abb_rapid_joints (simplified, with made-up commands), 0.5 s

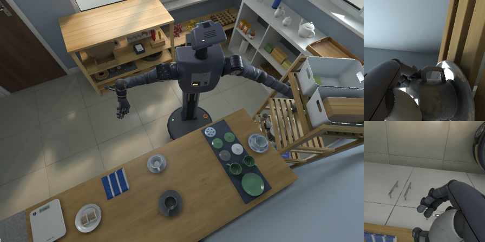R joints -37 22 80 132 -114 97 -14, 230 -570 152, 91 -26 -33, -32 8 -94, 24, tips 15 27 124, 23 67 125, 6 66 125, -10 40 66, -22 39 60. L joints -15 53 39 62 4 -54 13, 233 887 12, -45 43 -78, -61 -79 -9, 91, tips 15 6 124, 21 -99 126, 4 -100 126, -12 -100 121, -28 -100 105. Torso joints 717. Base. Camera 849 -231 1201, -45 7 -89, 13 99 1
T_ROB_R: MoveAbsJ [-37.1,21.9,79.6,132.4,-113.7,96.6,-13.6], v10, fine, tool0;
T_ROB_R: g_MoveTo 24.3;
T_ROB_R: Set_thumb [15.0,27.2,124.2];
T_ROB_R: Set_index [23.4,66.7,125.1];
T_ROB_R: Set_middle [6.5,66.3,125.2];
T_ROB_R: Set_ring [-9.7,40.4,65.5];
T_ROB_R: Set_little [-21.5,39.3,59.7];
T_ROB_L: MoveAbsJ [-14.8,53.4,38.6,62.3,4.0,-53.6,12.6], v10, fine, tool0;
T_ROB_L: g_MoveTo 91.1;
T_ROB_L: Set_thumb [15.5,6.4,124.5];
T_ROB_L: Set_index [20.9,-99.5,126.2];
T_ROB_L: Set_middle [4.4,-99.8,125.6];
T_ROB_L: Set_ring [-12.3,-100.4,121.3];
T_ROB_L: Set_little [-28.0,-99.9,104.7];
Set_torso [717.1];
Set_base [0.0,0.0,0.0];

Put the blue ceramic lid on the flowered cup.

T_ROB_R: MoveAbsJ [-37.2,22.0,79.6,132.4,-113.6,96.6,-13.7], v10, fine, tool0;
T_ROB_R: g_MoveTo 24.4;
T_ROB_R: Set_thumb [15.3,27.8,124.2];
T_ROB_R: Set_middle [6.5,66.7,125.1];
T_ROB_R: Set_ring [-9.8,40.3,65.3];
T_ROB_R: Set_little [-21.3,39.3,59.7];
T_ROB_L: MoveAbsJ [-15.0,51.5,39.0,67.3,0.4,-55.4,16.0], v50, fine, tool0;
T_ROB_L: g_MoveTo 89.4;
T_ROB_L: Set_thumb [15.5,7.0,124.5];
T_ROB_L: Set_index [20.9,-101.0,125.0];
T_ROB_L: Set_ring [-12.2,-100.9,122.2];
T_ROB_L: Set_little [-28.1,-100.0,104.8];
